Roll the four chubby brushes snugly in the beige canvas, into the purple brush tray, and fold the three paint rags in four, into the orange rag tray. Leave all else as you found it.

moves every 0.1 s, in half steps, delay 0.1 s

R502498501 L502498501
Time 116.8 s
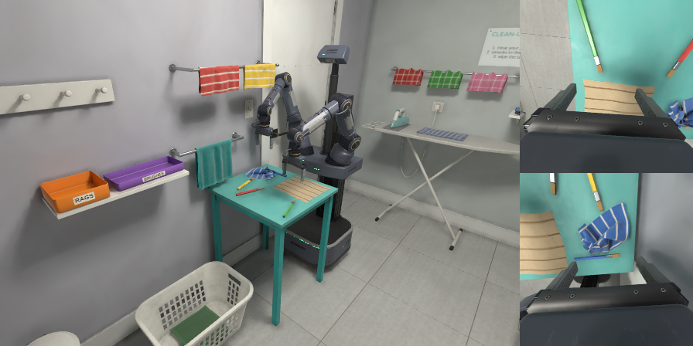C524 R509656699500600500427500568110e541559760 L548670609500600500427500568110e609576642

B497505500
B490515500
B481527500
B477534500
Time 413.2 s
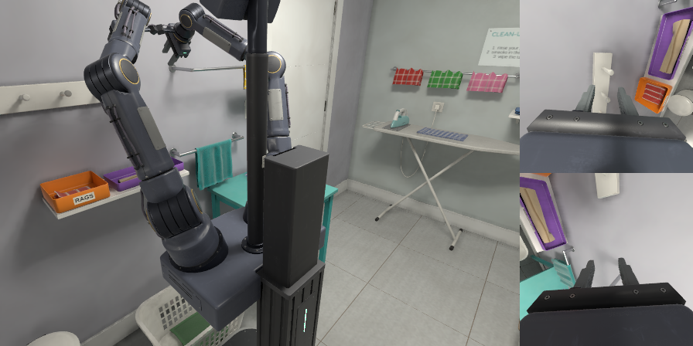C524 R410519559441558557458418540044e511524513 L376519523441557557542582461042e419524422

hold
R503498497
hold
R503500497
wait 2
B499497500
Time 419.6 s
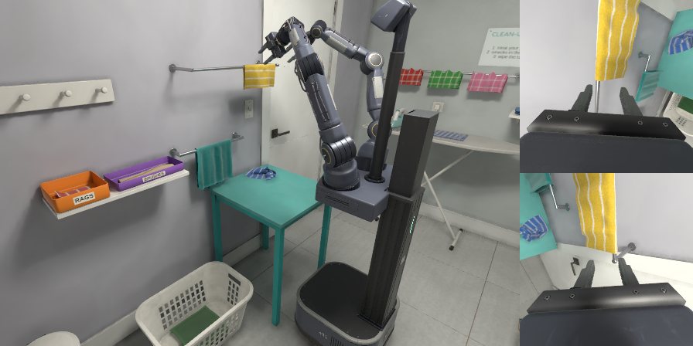C524 R535522683440557556458418539044e637526636 L502523647440558556542582461056e549526547

R455528535500500500506 L456530536500500500504
R456528536 L459530535
R457526534 L462530534501500503504
R466520529 L468524528
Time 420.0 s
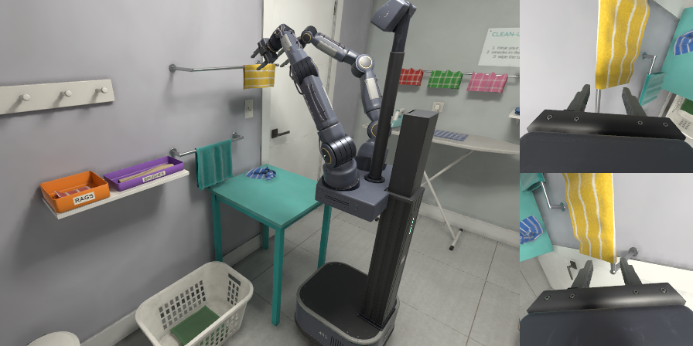C524 R526529691441558556458418540050e627530640 L493529655440558556543582461064e545530555

R473516521 L475518522
R486508512 L486508512
R497502503500498500503
hold
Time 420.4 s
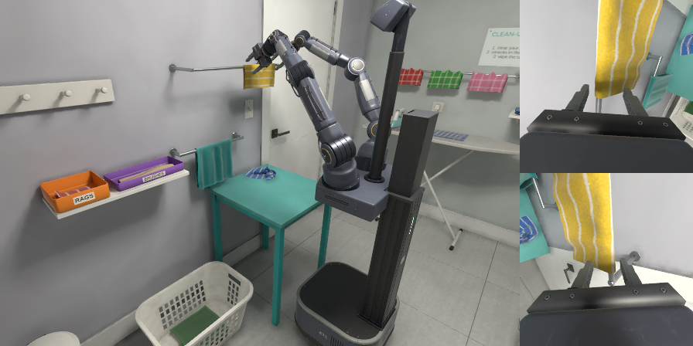C524 R520532696440558556458418539050e622533641 L488533660440557556542582461064e544533558

hold
hold
hold
hold
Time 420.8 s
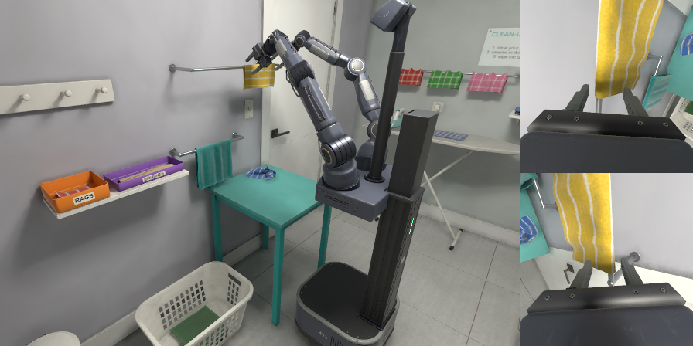C524 R520532696440558555458418539053e623533641 L488533659440557556542582461064e544533558

hold
hold
hold
L503498497
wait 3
R497506503 L497506503
R492512508 L489516510
R489516510 L483520514
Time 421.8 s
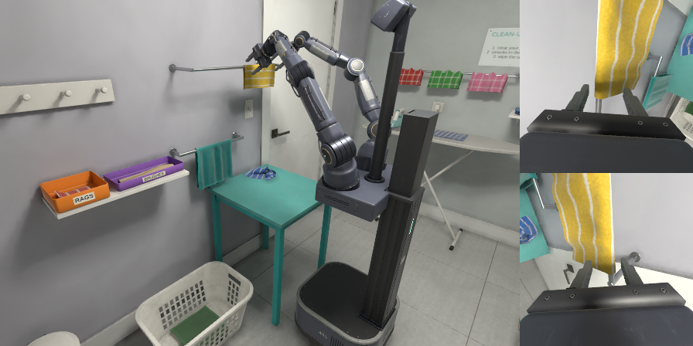C524 R520533696440558555458418539053e622533642 L487534660440557556542582461064e543533559

R487516510 L483520514
R487516510 L484518511
R491514507 L487518510
R497510503 L493514506
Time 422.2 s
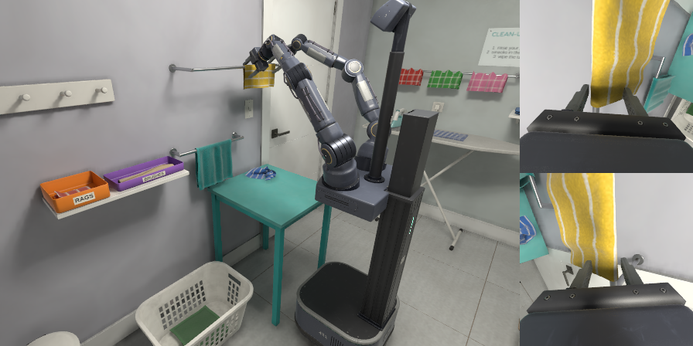C524 R517536699440558555458418539053e620535642 L484538663440557556542582461064e542535561

R501506498 L503508499
R507504494 L507504494
R507504494 L505502493
L505500493
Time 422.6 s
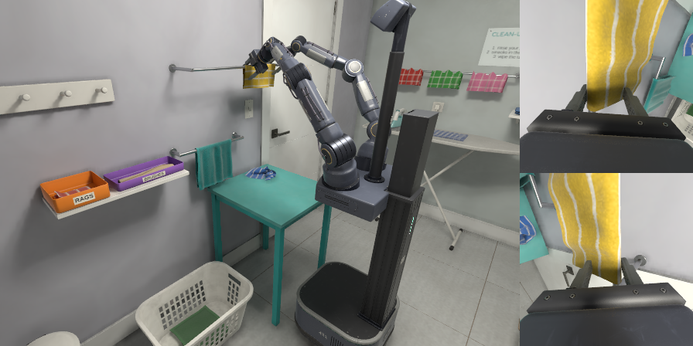C524 R517538699440558555458418539053e620535643 L484540664440557556542582461064e541535561

R503498497 L507498494
R504496495 L508496492
R505496493 L510496491
L510494491
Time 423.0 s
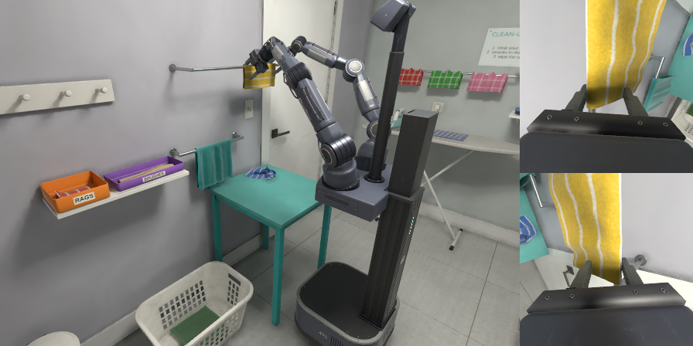C524 R517538699440558555458418539053e621534643 L484540663439557556541582461065e542534559

R504496495 L508496492
L508496492
R504496495 L508496492
L507496494
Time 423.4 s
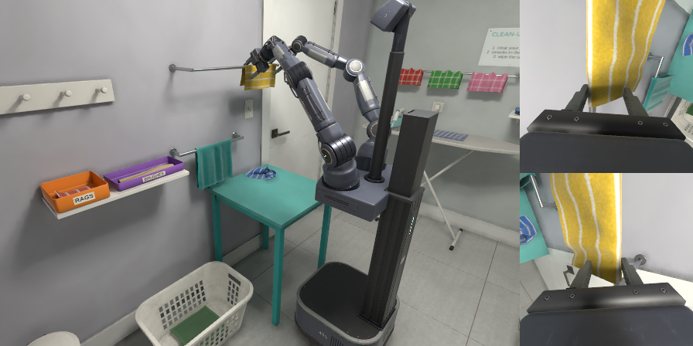C524 R518538698440558555458418539053e622534643 L485539662439557556541582461064e542534559

L506498496
hold
hold
hold
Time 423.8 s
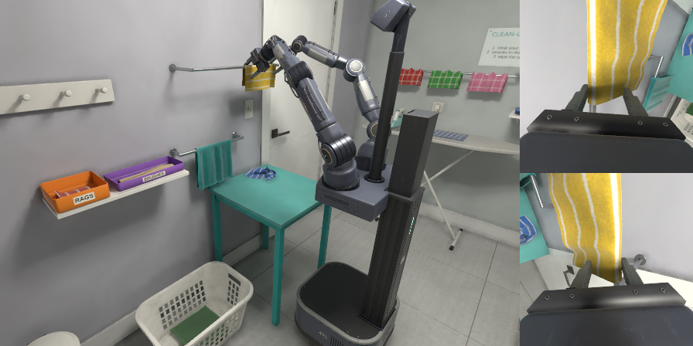C524 R518537698440558555458418539053e622534643 L486538662439557556542582461064e542534558

hold
hold
hold
R501496498500500500496 L503498499498500499496
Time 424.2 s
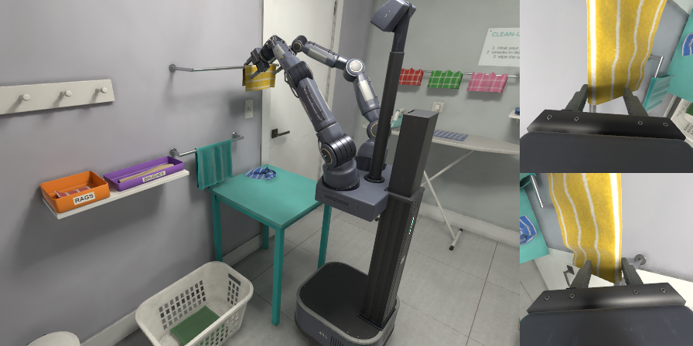C524 R518537698440558555458418539053e622534643 L486538662439557556542582461064e542534558

R500494500 L500494500
R500494500 L499492502
R500494500 L497490501
R498492499 L497490501502500501496
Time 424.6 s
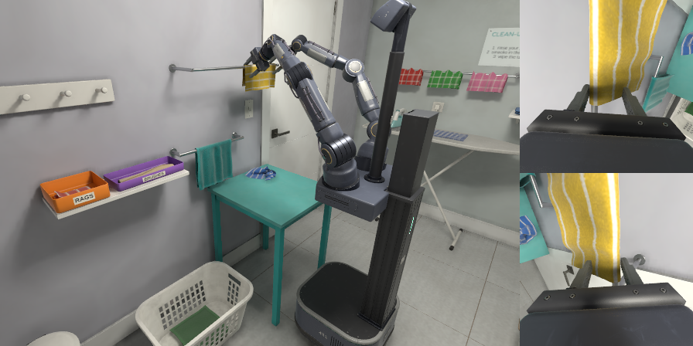C524 R517537699440558555457418539053e620534643 L485537662440557555542582461060e542535561

R498492499 L497492501
R498494499 L497492501500500500496
R500494500 L497492501
R499492502502500501496 L497490501500500500496
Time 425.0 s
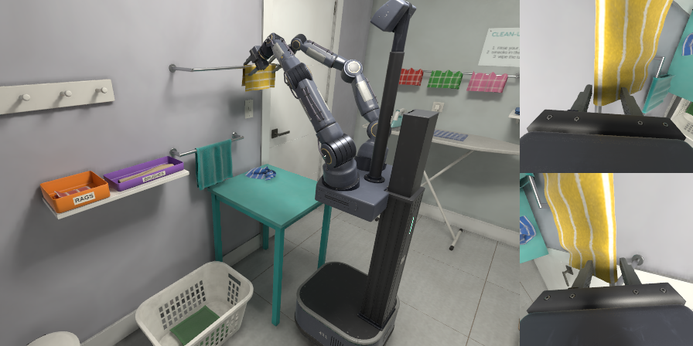C524 R517536699440558555458418539049e619535642 L484536663440557556542582461052e542535562

R500492500 L498490499
R500492500500502500496 L500492500502500501496
R500494500 L500490500
R500496500500500500496 L500492500500500500496
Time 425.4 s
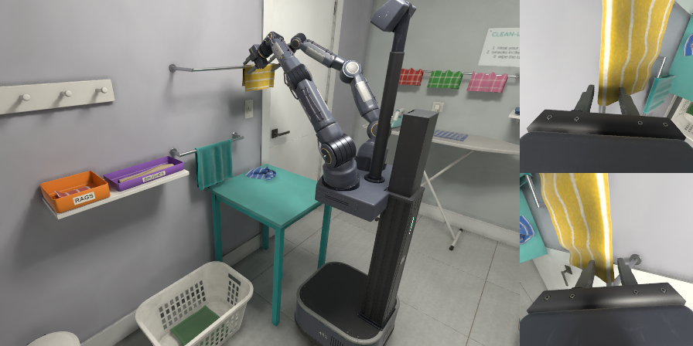C524 R516534700440558556458418539041e616536642 L483534664440557556542582461044e543537565

R503496499
R503496497499500502496 L503498499500500500496
hold
R502498496500500500496 L502498496500500500496
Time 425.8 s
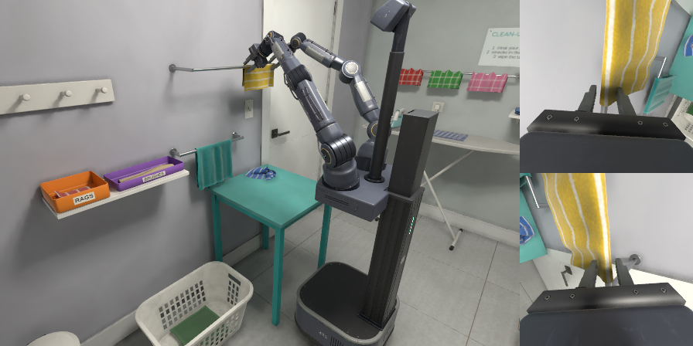C524 R516534700440557556458418540033e617536642 L483534664440557556542582461036e543537566

hold
R501498498500500500496 L502498496500500500496
R503498499 L502498496
R503498497502500501496 L502498496500500500496
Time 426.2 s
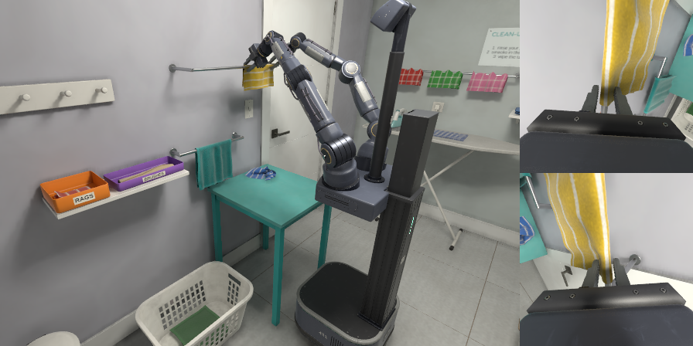C524 R516534700440558556458418540025e616536642 L483534664440557556542582461028e543537566

hold
R503498499500500500496 L503500497500500500496
hold
R501500498500500500496 L501498498502500501496
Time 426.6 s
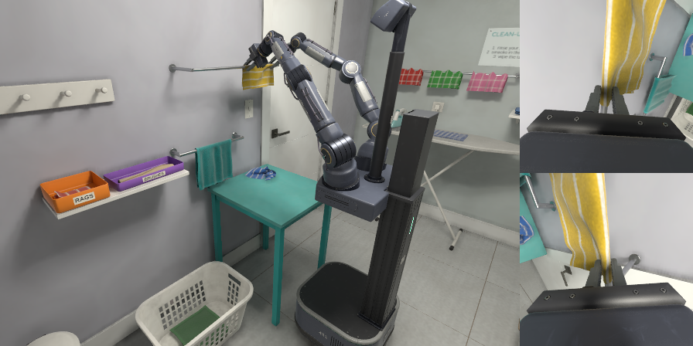C524 R516534700440557556458418539017e616536642 L483534664440558556542582461020e543537566

hold
R501500498500500500496 L502500496500500500496
hold
hold
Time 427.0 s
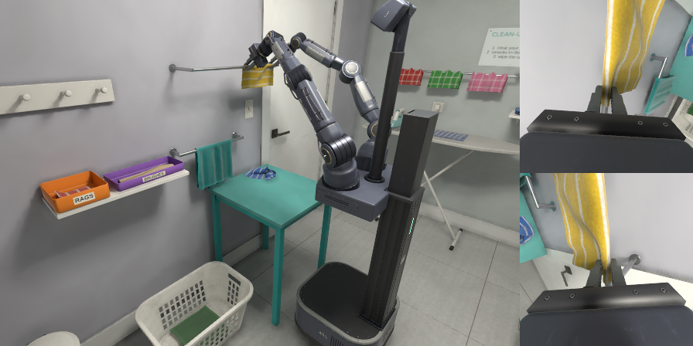C524 R516534700440557556458418539016e616536642 L483533664440557556542582461016e543537566

hold
hold
R503498497 L504500495
R504496495 L505498493
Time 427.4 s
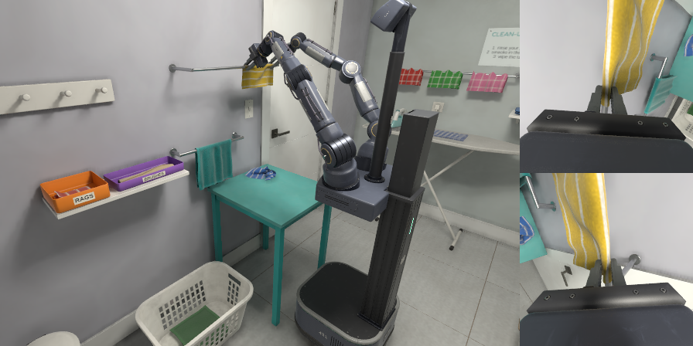C524 R516534700440557556458418539016e617536642 L483533664440557556542582461016e543537566

R506494492 L508496492
R508492491 L508494491
L510494491
R508492491 L510494491
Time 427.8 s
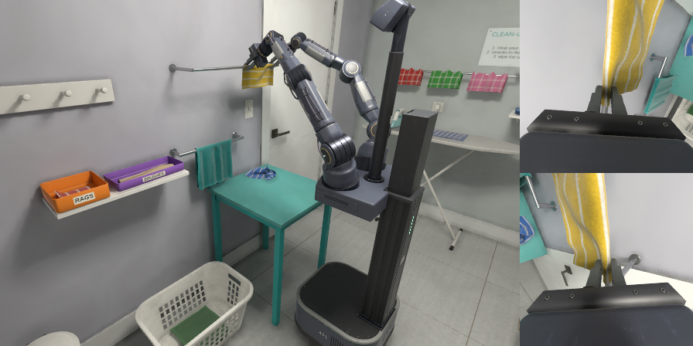C524 R516533699440558556458418539016e617536642 L483533664440557556542582461016e543536565

R508492491 L510494491
R508492491 L508494491
R508492491 L508494491
hold
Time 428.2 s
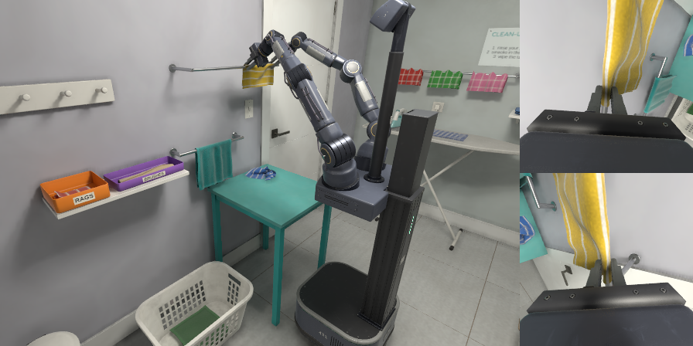C524 R517533699440557556458418539016e618535642 L484533663440557556542582461016e543536564

R508492492 L508494492
R508492492 L508494492
R508492491 L508494492
R508492492 L508496492500500500496
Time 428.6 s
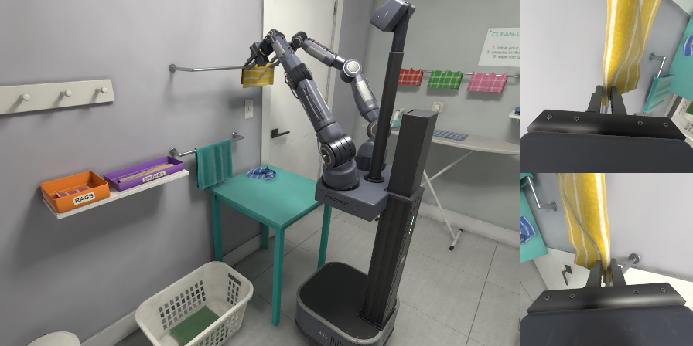C524 R517532698440558556458418539016e618535641 L485532662440557556542582461014e544536564

R507494494 L504498495500500500497
R504496495500500500496
R502498496500500500497 L503498497500500500497
R504496495 L506496496500500500497
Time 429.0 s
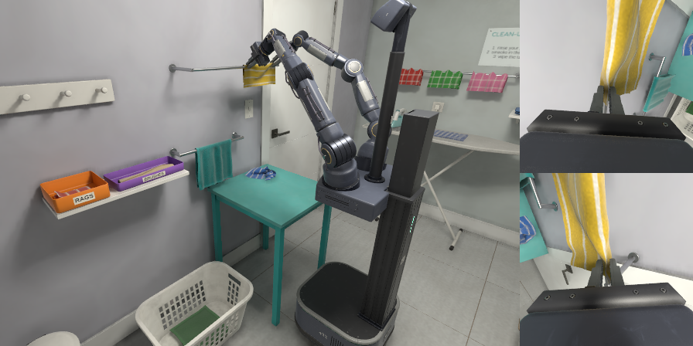C524 R518531697440558556458418539012e619534641 L486531662440557556542582461010e544535563

R507494494 L507494494
R505496493500500500497 L505496493500500500497
R504496495
R504496495500500500497
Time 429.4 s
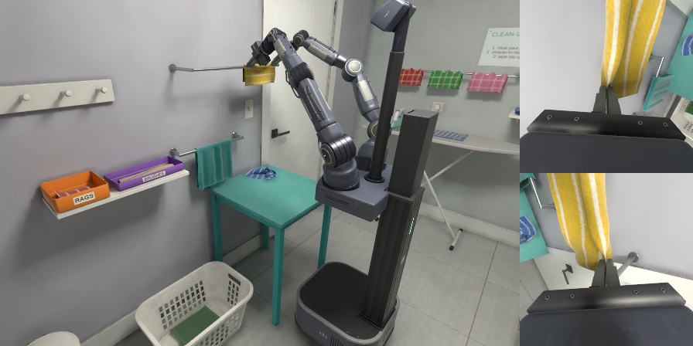C524 R519531697440558556458418539002e620534641 L486531661440557556542582461003e544534563

hold
hold
R501500498500500500506 L502496496500500500506
hold
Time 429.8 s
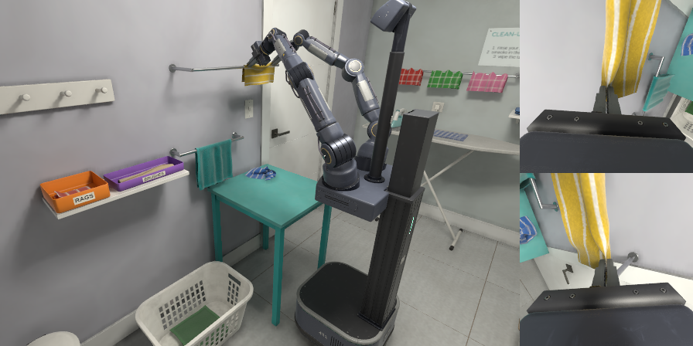C524 R519531697440558556458418539002e620534641 L486531661440557556542582461003e544535563

L503500499
L503500499
hold
hold
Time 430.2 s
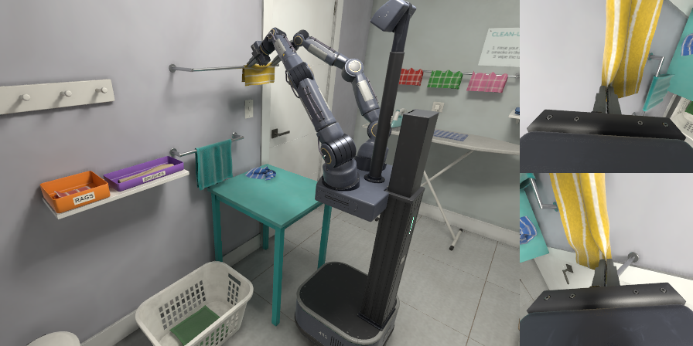C524 R519531697440558556458418540002e619534641 L486531661440557556542582461003e544535563

hold
hold
hold
hold
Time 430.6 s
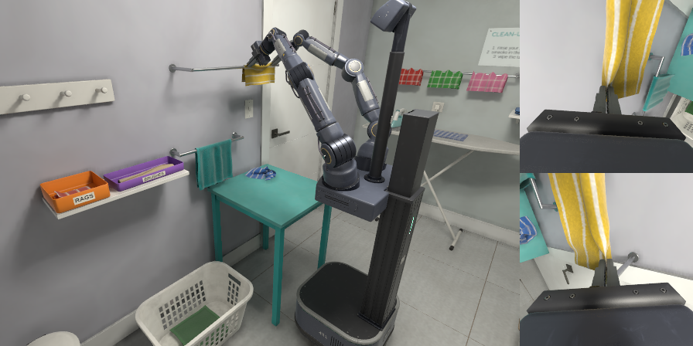C524 R519531697440558556458418540002e619534641 L486531661440557556542582461003e544535563

hold
hold
hold
hold
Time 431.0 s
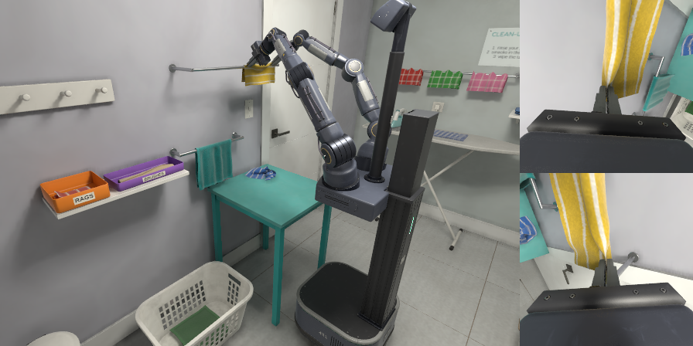C524 R519531697440558556458418540002e619534641 L486531661440557556542582461003e544535563

hold
hold
hold
hold
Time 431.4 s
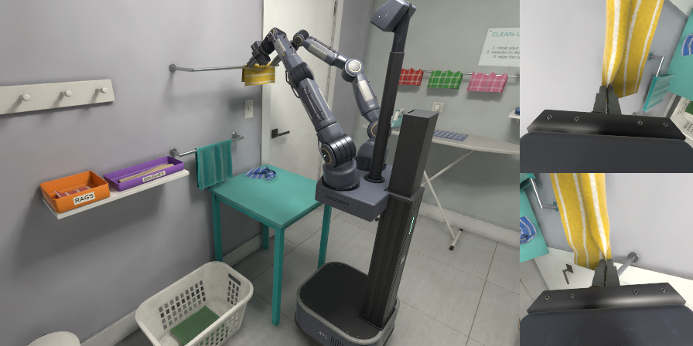C524 R519531697440558556458418540002e619534641 L486531661440557556542582461003e544535563

hold
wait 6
R514484487502500501504 L514484487500500500504
R525470476 L525470476
R534460471 L532462470
